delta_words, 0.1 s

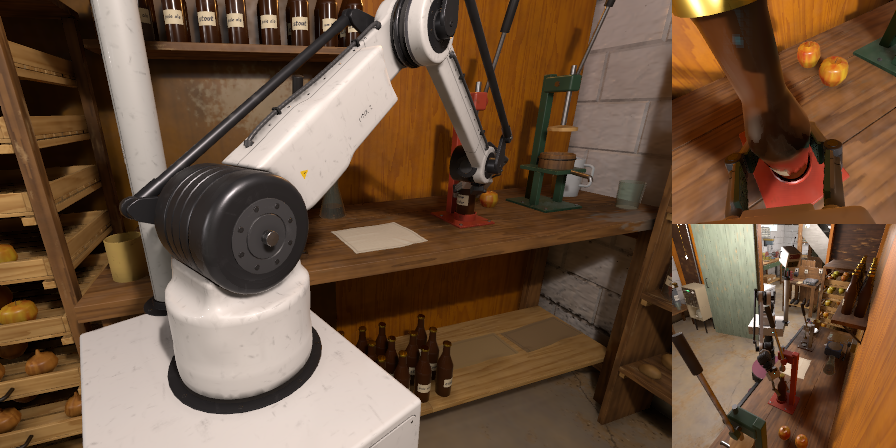R 446 282 1151, 10 58 81, 99 0 -13, 57. Base. Camera 378, -1 32 95, 100 2 0

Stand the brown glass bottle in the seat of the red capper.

R tipaway 0 open 25 B500500500
